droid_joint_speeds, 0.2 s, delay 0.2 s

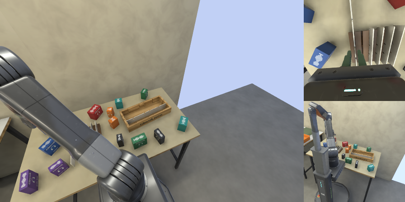R joints -38 51 88 0 41 40, 500 256 86, 0 0 -100, -4 -100 0, 19. Torso joints 524. Base. Camera -95 -34 769, 64 -32 -70, -44 -90 0

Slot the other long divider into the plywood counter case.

[0.01, 0.09, 0.00, 0.00, -0.08, -0.05, 0.83, 0.000, 0.000, 0.000, 0.00]
